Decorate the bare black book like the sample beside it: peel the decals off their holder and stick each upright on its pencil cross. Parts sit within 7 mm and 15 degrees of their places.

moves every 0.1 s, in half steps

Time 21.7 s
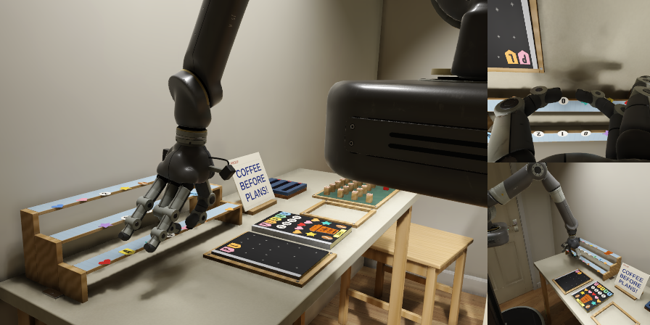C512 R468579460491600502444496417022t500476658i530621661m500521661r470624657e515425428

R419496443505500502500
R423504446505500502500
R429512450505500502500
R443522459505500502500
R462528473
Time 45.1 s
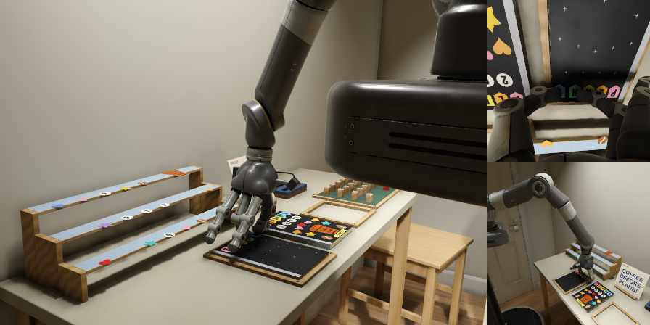C512 R506593495493600494445492417025t500475659i530622659m500523661r470624657e541444449

R463432490t500500499
R438424483503500501500r500501500
R421432479504500500500e454450463
R414442478503500501500e449462463
R410450478503500501500
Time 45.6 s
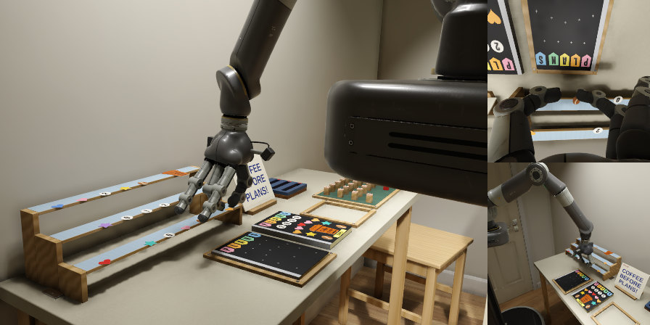C512 R489575491492600498445493417024t500475658i530622659m500523660r470625657e533431441

R407456477505500502500
R405460476505500502500
R404464474
R402468474505500502500
R400472475
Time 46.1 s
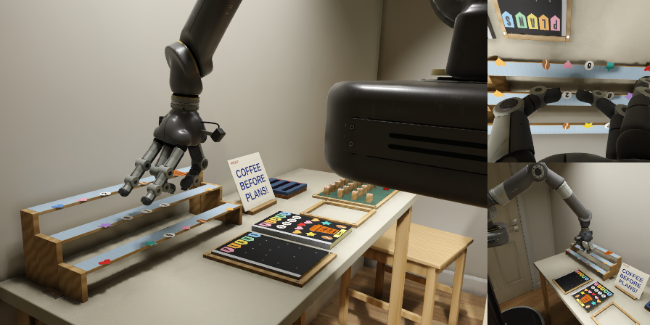C512 R462564484490600502444497417024t500475658i530622659m500523660r470625657e519427432

R400474475505500502500
R400482475
R402490474503500503500
R412500477505500502500
R429514482
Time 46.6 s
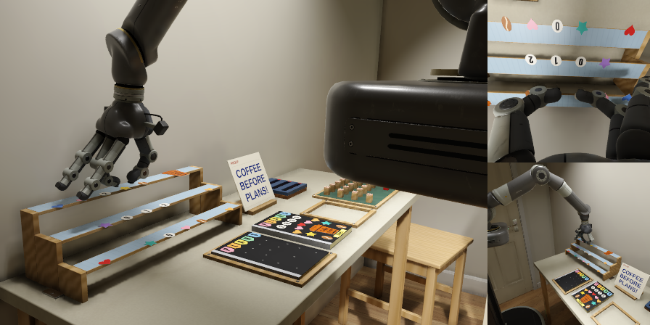C512 R435560478489599506444499417024t500475658i530622659m500523660r470625657e504431425

R451526486503500501500
R479528496
R496522500
R503512501501500502500
R502506499
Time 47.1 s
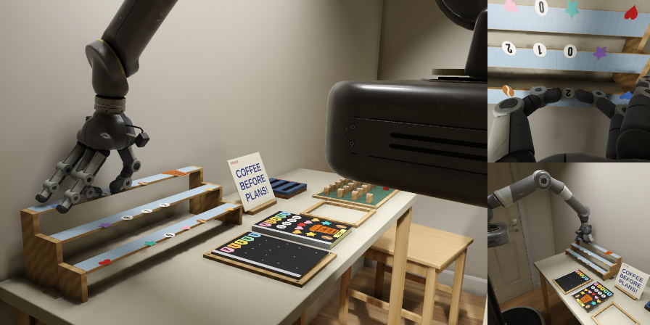C512 R428565476489599508444500417024t500475658i530622659m500523660r470625657e499437424

hold
hold
Rt500504500i500502498m500495500
hold
Rt500504500
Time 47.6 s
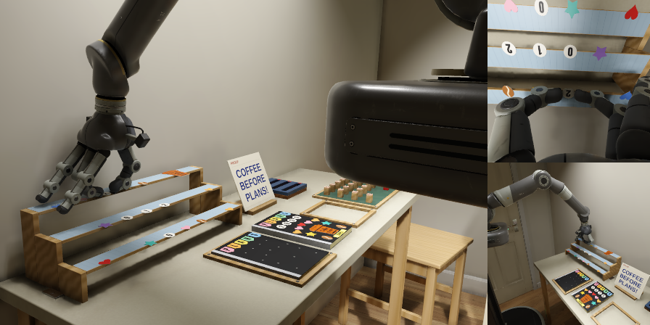C512 R429565476488599508444500417018t500478657i530622660m500519659r470625657e499437424

Rt500503500m500497500
Rt500503500m500501500
Rt500499500m500499500
Rt500501499i500500499m500496498r500497502
Rt500501499i500495504m500493498r500492507
Ri500492506m500494498
Rt500503499i500493505m500494498r500492506
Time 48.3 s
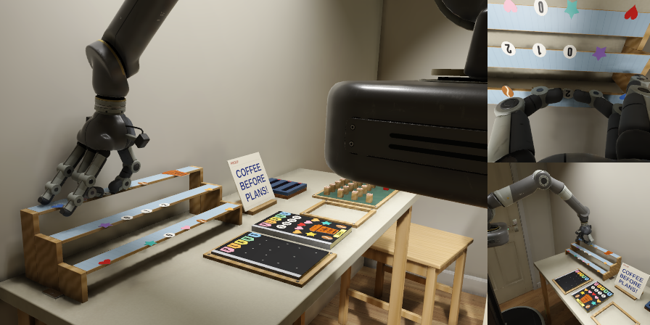C512 R428565476488599508444500417017t500478657i530612668m500518659r470618663e499437424

Ri500496503r500492506
R501500502i500499501r500492506
R501498502m500494498r500492505
R501496502
R503494501
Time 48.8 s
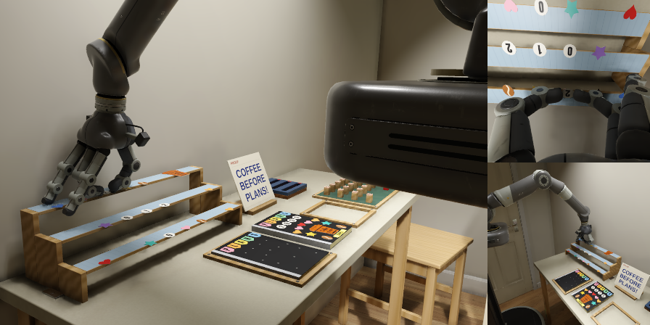C512 R428565476488599507444499417017t500478658i530609670m500517660r470610668e500437424

R502492499i500499500r500492505
R500490500i500501499m500496498r500492505
R500486500t500503499i500502498m500497499r500493504
R500484500t500502499i500501499r500499500
Rr500503498
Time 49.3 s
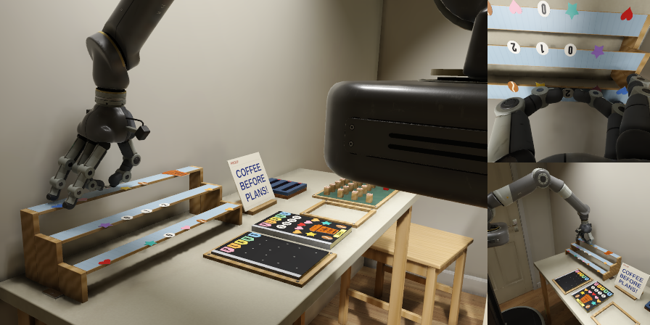C512 R429561476488599508444500417017t500478658i530609669m500518660r470602673e500435423

Rr500506496
Rr500506497
Ri500501499
R504492500
R511478500
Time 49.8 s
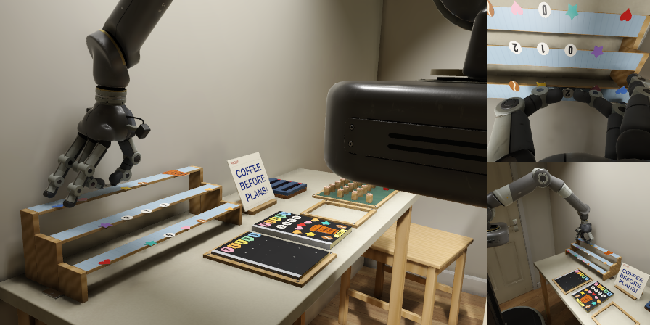C512 R429560476488599508444500417017t500478658i530609669m500518660r470609669e501434423

R530472498i500501499r500501499
R564484497497500499500
R588502497
R595520498496500500500
R592532496
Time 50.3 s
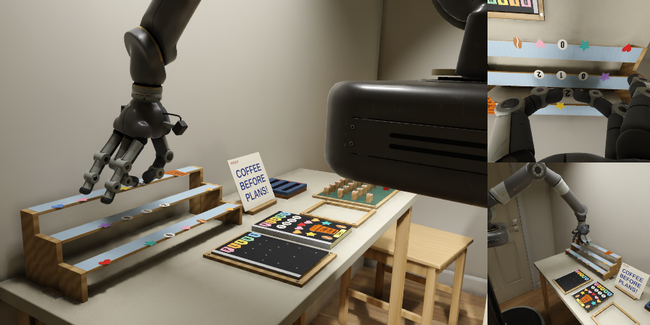C512 R449560475489599506444498417017t500478658i530610668m500518660r470610668e511424425

R590540496497500499500
R588542497497500497500
R588544497t500502500i500502499r500501499
R585546496497500499500
R585548496496500500500
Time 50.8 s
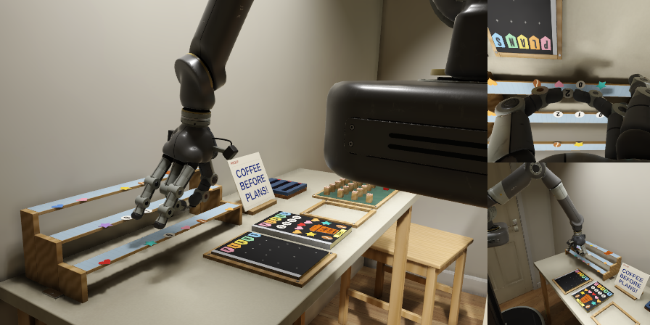C512 R474572474490599503444497417017t500478658i530612667m500517660r470611667e522423431

R585550496t500502499r500501499
R584552499497500497500e528518525
R580552498
R576552496497500499500
R571548498497500499500
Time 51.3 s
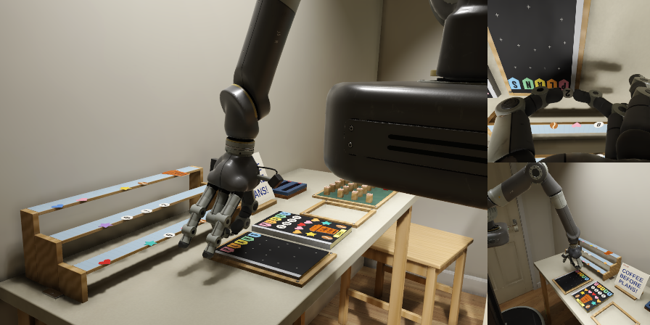C512 R496587473491600500444495417016t500478658i530612667m500517660r470612667e531429439

R558544497
R537536499
R519528498
R507520501i500501499r500501500
hold
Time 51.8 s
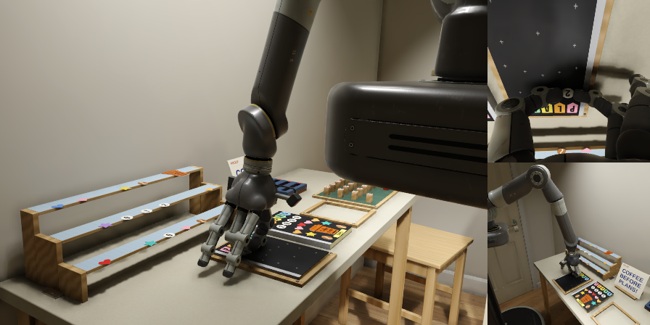C512 R504595473491600500444495417017t500478658i530612667m500518660r470613666e535435444

R500502500
hold
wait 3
Rt500501500m500498499
Rt500501500m500500501
Rt500498500m500502500
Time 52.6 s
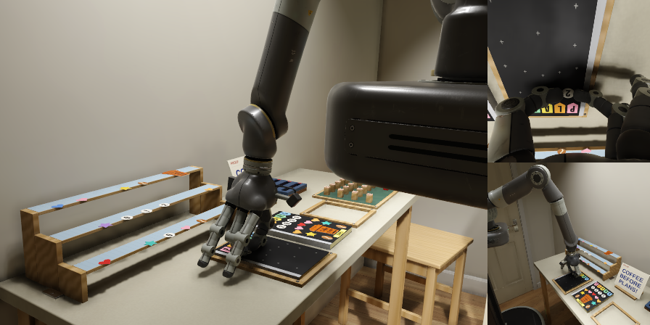C512 R504595473491600500444495417017t500478658i530613666m500518661r470613666e535435444

Rt500497500m500503500
Rt500496500m500504499
Rm500503500
Rt500497501
hold
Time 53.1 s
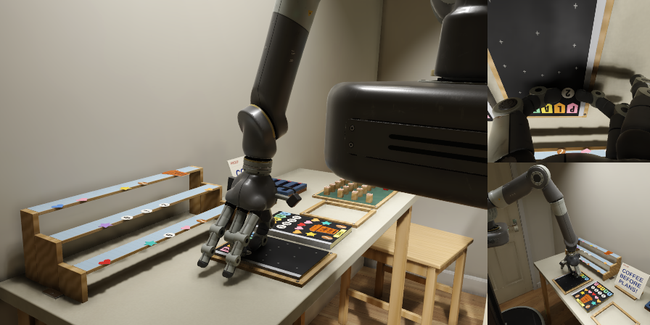C512 R504595472491600500444495417023t500475657i530613666m500522660r470613666e535435444

R500496500t500497501
R500488500
R493488494496500500500t500500501i500503498m500501500r500503498
R484494483490498498500t500501500i500507495r500507494
R483504481489498496500t500502500i500509493r500509493
